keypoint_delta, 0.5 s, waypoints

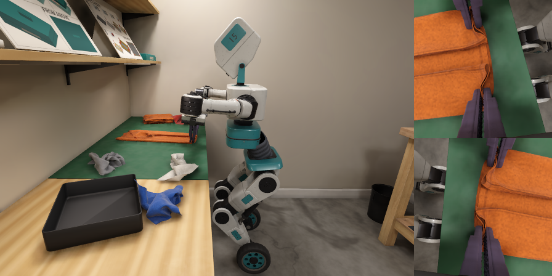R -67 425 1409, -10 96 -25, -99 -8 6, 5. L -78 425 1275, -7 97 25, 99 9 -7, 4. Base. Camera 443, 1 31 95, 100 -2 0

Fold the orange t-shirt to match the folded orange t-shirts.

R497499501493499501502500501 L497500500504501499495500500 B500500500
